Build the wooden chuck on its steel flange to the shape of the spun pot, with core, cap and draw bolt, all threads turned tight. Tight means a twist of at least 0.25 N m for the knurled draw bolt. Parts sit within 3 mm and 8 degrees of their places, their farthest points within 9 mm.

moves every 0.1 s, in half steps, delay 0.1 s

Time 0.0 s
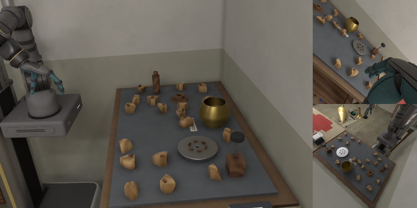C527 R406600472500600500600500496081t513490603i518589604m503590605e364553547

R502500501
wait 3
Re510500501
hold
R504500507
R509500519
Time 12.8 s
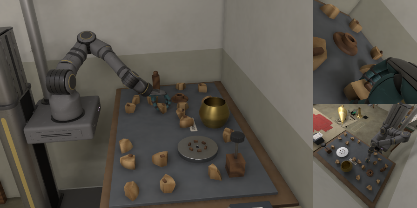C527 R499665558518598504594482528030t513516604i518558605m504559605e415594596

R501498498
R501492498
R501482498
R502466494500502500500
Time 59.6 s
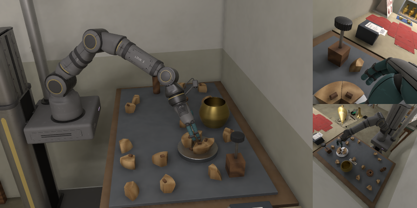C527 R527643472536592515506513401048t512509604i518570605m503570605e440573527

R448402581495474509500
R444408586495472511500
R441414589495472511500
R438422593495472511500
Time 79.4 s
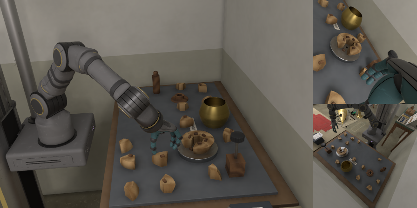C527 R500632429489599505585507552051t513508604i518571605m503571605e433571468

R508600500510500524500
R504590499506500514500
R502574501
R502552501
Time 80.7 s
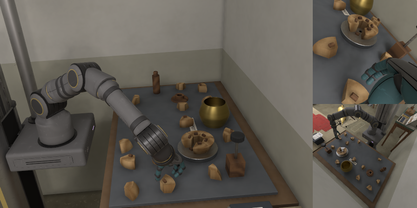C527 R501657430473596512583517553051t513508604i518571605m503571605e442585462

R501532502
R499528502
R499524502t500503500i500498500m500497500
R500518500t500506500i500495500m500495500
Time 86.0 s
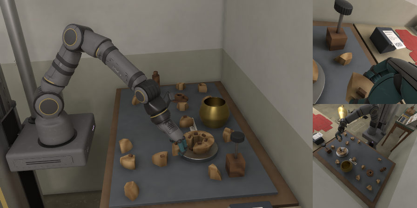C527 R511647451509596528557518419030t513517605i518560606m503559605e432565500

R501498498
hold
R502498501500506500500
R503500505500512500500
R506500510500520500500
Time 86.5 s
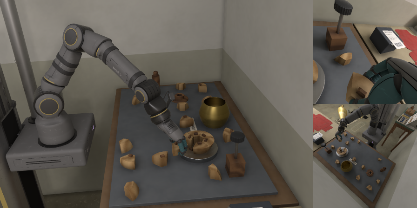C527 R511646451509596528556518419030t513517605i518560606m503559605e433565500

R506500514500526500500
R508500517499534502500
R507500519499540502500t500512498m501497500
R509500521499544502500
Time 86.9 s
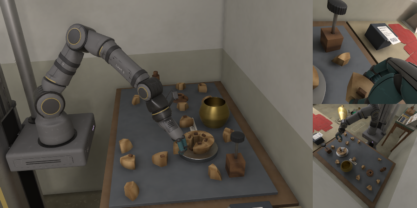C527 R512647452513596527546518413030t513517605i518560606m503559605e434566505

R510500522500544500500
R510498522500544500500
R510500522500544500500
R510500522498544499500
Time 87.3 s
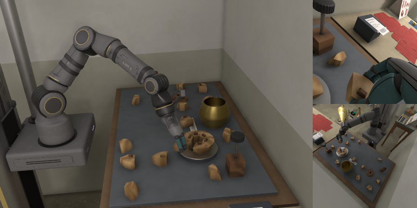C527 R514647456519596522520518404030t512517605i518560606m504559606e437572514

R510500522498544499500
R509500521500544500500
R509500521500544500500
R510500522500544500500
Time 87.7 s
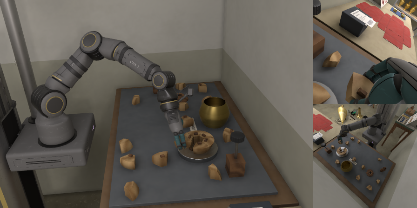C527 R515647460524596516494518402030t512517605i518560606m504559606e440579521

R510500522499544502500
R510500522502544501500
R510500522502544501500
R510500522500544500500
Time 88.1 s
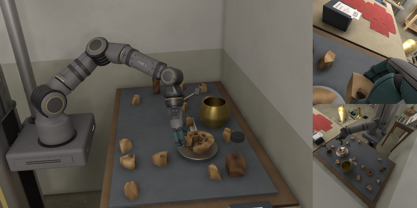C527 R517647463527596509469517407030t512517605i518560606m504559606e444585524

R510498522500544500500
R510500522500544500500
R510500522502544501500
R511500520502544501500
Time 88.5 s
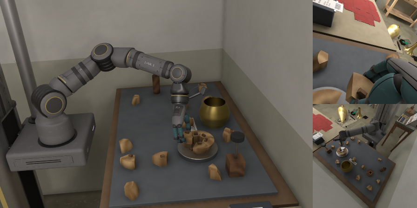C527 R519647467528596503449518416030t512517605i518560606m504559606e447591524

R511498520500542500500
R510498517500536500500t502511498
R506500514500530500500
R506500510502522501500
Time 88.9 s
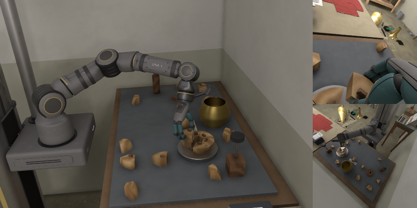C527 R521647471528596495427518434030t513517605i518560606m504559606e452596520

R504500507502514501500
R501502502500508500500
R500504500
hold
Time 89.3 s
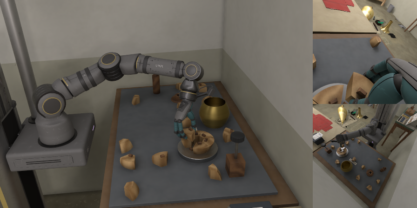C527 R522647472527596492421518442030t513517605i518560606m504559606e454598517

hold
R500500500
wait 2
R498508499501498502500
R498516499501494504500
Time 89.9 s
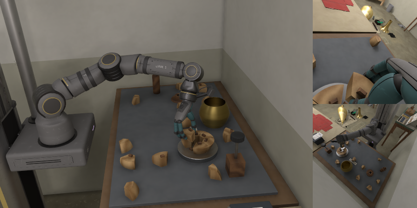C527 R522647472527596492420518442030t513517605i518560606m504559606e454598517

R500526500
R501528502
R503530503
R505528504e505520504
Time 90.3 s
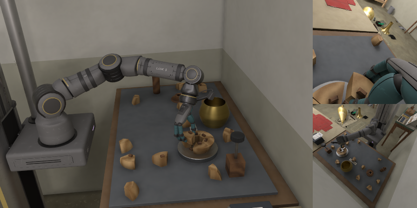C527 R522651472525596493422516440030t513517605i518560606m504559606e454599518

R505526504
R506522502
R504518501
R500516500
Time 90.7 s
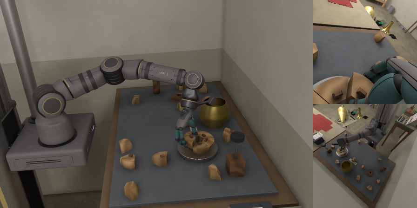C527 R522656473526596493422516440030t513517605i518560606m504559606e455602518

R500514500
R500512500m499496498
R501510498
R501510498
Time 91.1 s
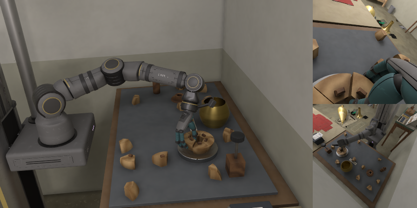C527 R523658473525596493422516440030t513517605i518560606m504559606e455604518

R499510498
R500512500
hold
R500504500
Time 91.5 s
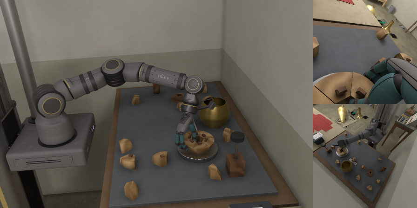C527 R523660473526596493422516440030t513517605i518560606m503559605e455604518

hold
hold
Rt500506499i500496499m500499500
R500498500t501500500i500500501m500499500
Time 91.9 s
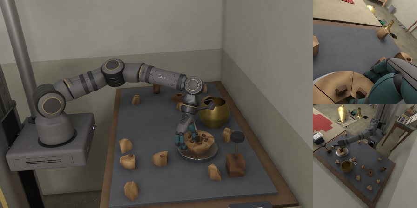C527 R523661473526596493422516440030t513517605i518560606m503559605e455604518

Rt500499500i500501500m500501500
Rt500498500i500501500m500502500
Rt500498500i500502499m500502500
R501498498t500497500i500503500m500503500
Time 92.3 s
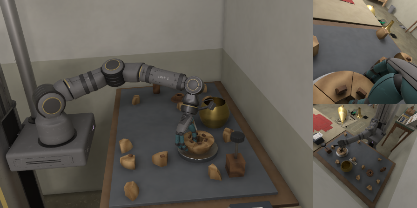C527 R523661473526596493422516440033t514515605i518561606m503560605e455604518

R501492498t500493500i500509500m500508500
R499484498t500499500i500503500m500503500
R499466498t499495500i500506499m501507500
R496450499t499495500i500506499m501507500
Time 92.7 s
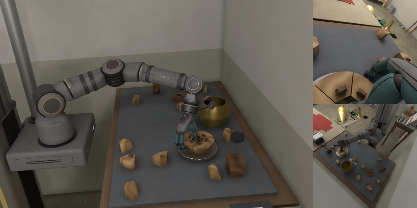C527 R523660473526596493422516440044t513510605i518568606m503566605e455604518

R488442497501496502500
R473446492501494504500i500503500
R452460486502488509500
R430476482501482511500
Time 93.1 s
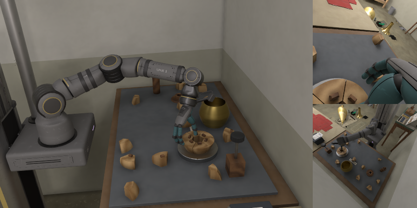C527 R521651473525597494422516439054t513506605i518573605m504573605e454599519

R405488477502476515500e446456557
R387494474501472519500
R375498471500470521500
R371500470498468520500
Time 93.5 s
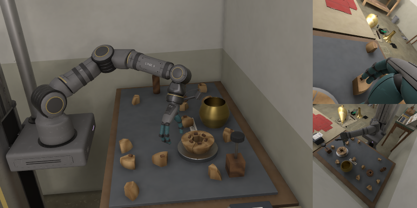C527 R507648470518598497430511430055t512506605i518573605m504573605e445592527

R371500470498468520500
R375504471498468522500
R387512474496472520500
R403524476495476517500
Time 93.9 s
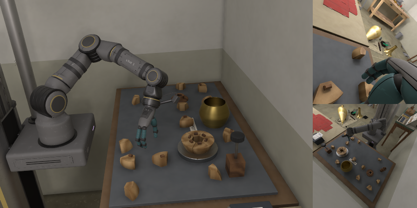C527 R485648465507600499443504418055t512506605i518573605m504573605e433583535

R428538482496482513500
R449546488497488510500
R471542492
R487532496
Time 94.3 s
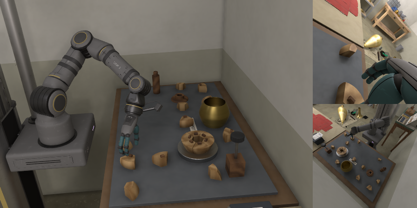C527 R470654462499600498454497411055t512506605i518573605m504573605e427581538

hold
hold
hold
hold
